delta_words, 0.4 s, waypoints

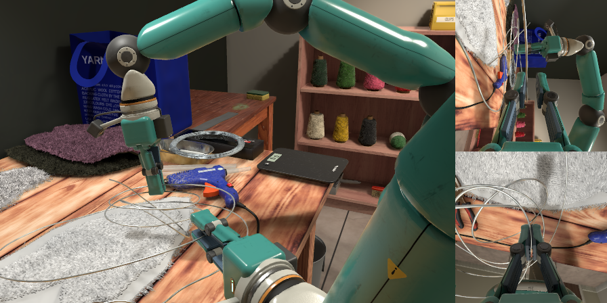R -138 314 619, 13 98 -12, 17 9 98, 1. L -36 273 416, -53 0 85, 0 -100 0, 14. Camera 446, -1 37 93, 100 2 0

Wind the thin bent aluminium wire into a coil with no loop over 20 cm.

R left 1 up 1 near 1 tipaway 0 close 1 L right 0 tipaway 0 close 14
